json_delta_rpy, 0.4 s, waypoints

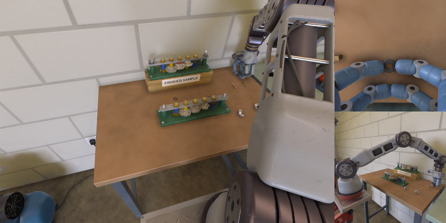R 896 -408 -2, -1 0 -100, 100 2 -1, 14, tips 18 -16 131, 18 14 131, -18 7 130, -18 -5 130. Base. Head -15 48. Camera 300 169 497, 65 -18 -74, -26 -97 0

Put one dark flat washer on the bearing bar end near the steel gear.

{"arm": {"position": {"x": -2.5, "y": 2.9, "z": 53.2}, "rotation": {"roll": -0.1, "pitch": -0.4, "yaw": -0.5}, "grip": 0.00, "thumb": {"thumb_x": 0.0, "thumb_y": 3.7, "thumb_z": -1.3}, "index": {"index_x": 0.0, "index_y": -5.5, "index_z": -2.4}, "middle": {"middle_x": 0.0, "middle_y": -4.0, "middle_z": -2.2}, "ring": {"ring_x": 0.0, "ring_y": 4.3, "ring_z": -2.1}}, "base": {"forward": 0.0, "left": 0.1, "turn_left": 0.0}}
